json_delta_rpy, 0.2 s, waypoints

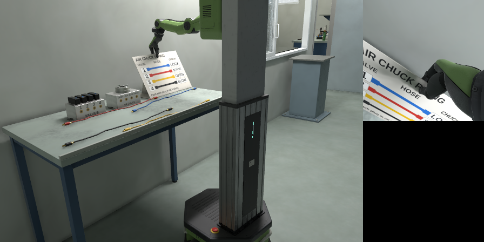R 725 -106 1106, -27 -2 -96, 96 11 -27, 0, tips 15 39 123, 23 51 126, 7 51 125, -10 43 56. Base. Camera -980 1178 1343, 71 -62 -32, -67 -74 -4

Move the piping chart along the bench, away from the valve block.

{"arm": {"position": {"x": 2.9, "y": 1.1, "z": 11.8}, "rotation": {"roll": 0.0, "pitch": 0.1, "yaw": 0.0}, "thumb": {"thumb_x": 0.1, "thumb_y": -1.3, "thumb_z": 0.1}, "index": {"index_x": 0.1, "index_y": 1.1, "index_z": 0.0}, "middle": {"middle_x": 0.6, "middle_y": 1.0, "middle_z": 0.0}, "ring": {"ring_x": 0.0, "ring_y": -0.9, "ring_z": -0.1}}}
